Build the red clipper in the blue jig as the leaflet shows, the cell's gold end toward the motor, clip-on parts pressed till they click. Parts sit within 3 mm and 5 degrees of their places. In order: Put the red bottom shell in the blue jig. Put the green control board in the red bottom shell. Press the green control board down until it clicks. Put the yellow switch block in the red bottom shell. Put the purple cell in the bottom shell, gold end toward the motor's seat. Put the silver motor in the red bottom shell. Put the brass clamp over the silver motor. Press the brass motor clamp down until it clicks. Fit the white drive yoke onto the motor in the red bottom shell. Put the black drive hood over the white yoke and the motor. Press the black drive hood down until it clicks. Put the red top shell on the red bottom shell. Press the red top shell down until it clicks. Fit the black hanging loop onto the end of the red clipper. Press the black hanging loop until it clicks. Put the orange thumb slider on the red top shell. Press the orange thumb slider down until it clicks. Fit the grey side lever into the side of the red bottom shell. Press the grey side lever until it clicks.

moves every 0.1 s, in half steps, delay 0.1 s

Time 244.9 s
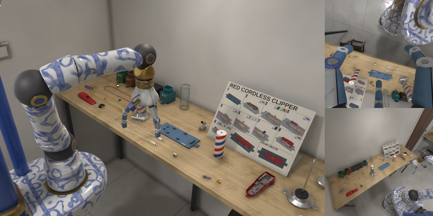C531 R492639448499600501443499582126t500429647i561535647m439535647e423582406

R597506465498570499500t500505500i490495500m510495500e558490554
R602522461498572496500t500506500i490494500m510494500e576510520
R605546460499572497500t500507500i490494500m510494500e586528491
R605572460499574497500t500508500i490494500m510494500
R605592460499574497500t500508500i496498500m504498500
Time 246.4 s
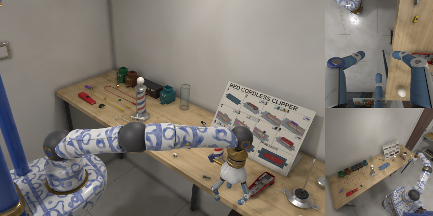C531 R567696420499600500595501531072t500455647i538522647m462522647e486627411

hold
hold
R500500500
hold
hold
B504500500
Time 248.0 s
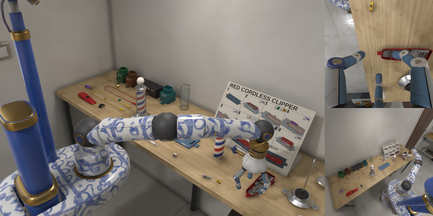C531 R592700441500600500596500527072t500455647i538522647m462522647e509630431

B537501500
B532501500
B526501500
B519501500
B512500500
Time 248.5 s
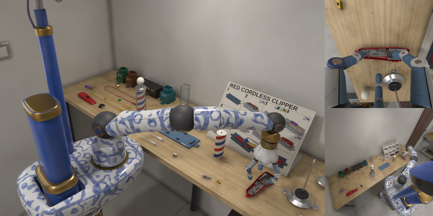C531 R605700453500600500596500527073t500455647i538522647m462522647e523630444

hold
hold
hold
hold
hold
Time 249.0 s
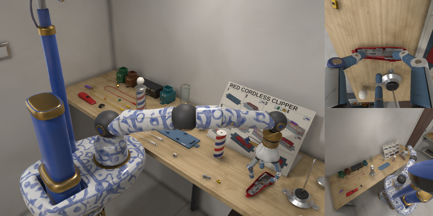C531 R606700454500600500596500527073t500455647i538522647m462522647e525630446

hold
R499510504
R498524511
R498546513500498500500
R498562511
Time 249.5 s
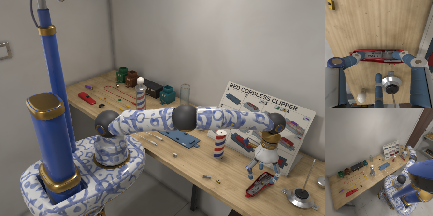C531 R606703456500600500596500527073t500455647i538522647m462522647e525630446

R500554507
R501532503
R499514502
hold
R500500500
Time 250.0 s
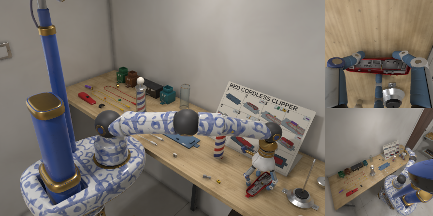C531 R606714457500600500596500528073t500455647i538522647m462522647e526635445

hold
Rt500503498i498499497m502499497
R500502500t500505495i496498494m504498494
Rt500505494i496498494m504498494
R500502500t500504494i496498494
Rt500504496i499499500m502499500
Rt500503501i495498501m506497500
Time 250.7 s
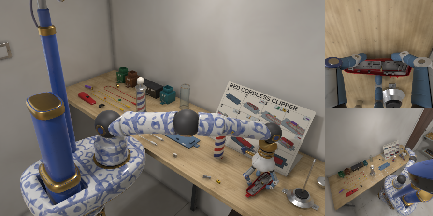C531 R606714457500600500596500528064t500461640i535520640m464520641e526635445

Rt500505501i491496500m511494498
Ri490496498
R500496500t500505499
R500486500m511495497
R497472501i492499498
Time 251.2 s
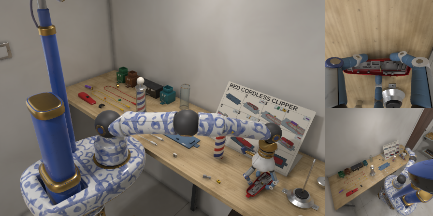C531 R606714457500600500596500528060t500464641i533517641m465519642e526635445

R490446500500502500500
R476430503500506500500
R441442508500518500500i491499498e452432464
R404466517500530500500e430418450
R377484527502538501500i491500498e417408458
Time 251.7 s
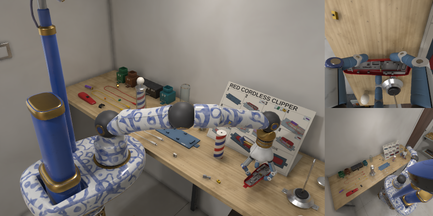C531 R600701458501600500598499521059t500464641i533517641m465519642e520624441

R366496539502544501500m511496497
R367500549501546503500
R373502558501548503500
R383502568503548502500t500502500
R394500577503548502500
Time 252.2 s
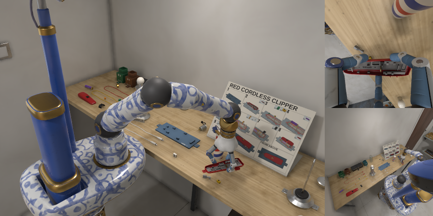C531 R566700469501600499598498482059t500465641i532518641m465520642e499600438

R404500587502548504500e460446562
R413500595502548504500i491500498e469454571
R424500603502546501500
R433500612502546501500
R442500623502548501500
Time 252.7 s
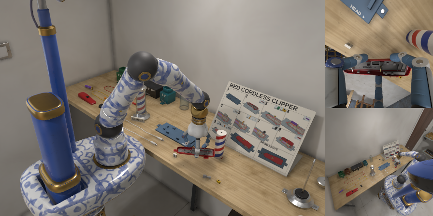C531 R541699492501600499581499441059t500464641i532518641m465520642e488586455

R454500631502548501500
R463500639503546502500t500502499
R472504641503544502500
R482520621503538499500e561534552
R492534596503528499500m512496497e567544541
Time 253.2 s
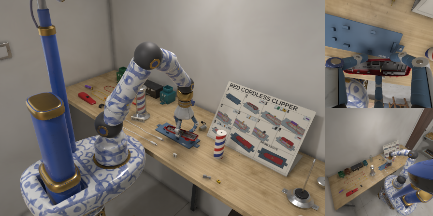C531 R528700526500600499549499413059t500464641i532518641m465520642e493585474

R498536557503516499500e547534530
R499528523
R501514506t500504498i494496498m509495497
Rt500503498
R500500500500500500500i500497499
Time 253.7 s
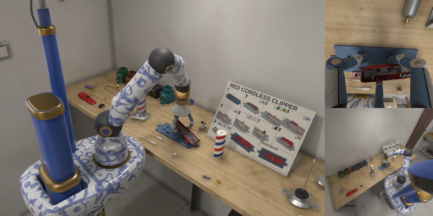C531 R527707540500600500536500407046t500467640i525517639m475516639e504593481

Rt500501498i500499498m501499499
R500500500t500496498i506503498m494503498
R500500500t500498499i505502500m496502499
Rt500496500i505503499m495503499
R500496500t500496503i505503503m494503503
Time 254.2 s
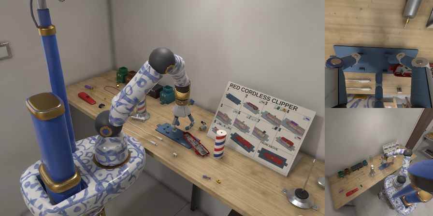C531 R527708540500600500536500407050t500466637i528516638m472516637e504593482

R500488500t500492508i509506509m490505509
R501478498t500493509i508505509
R503474495t500495505
R509474487503504502500m499501502
R525484466507508505500
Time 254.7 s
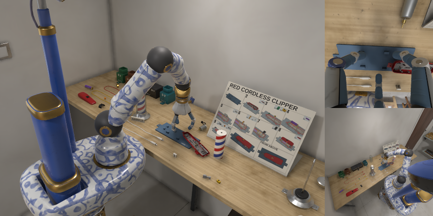C531 R527704540500600500536500407072t500457646i539522646m461522646e502591480

R541496443510514510500t500498501
R558502423514518512500
R566500414515520513500
R560500423514518512500
R546502440510514510500
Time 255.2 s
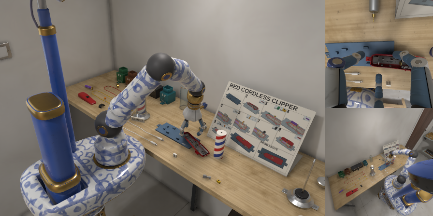C531 R539702525493599511523512403074t500455647i539522647m461523647e503593464

R527506465505510506500
R511510483
R503508495
R500502500500500500500
hold
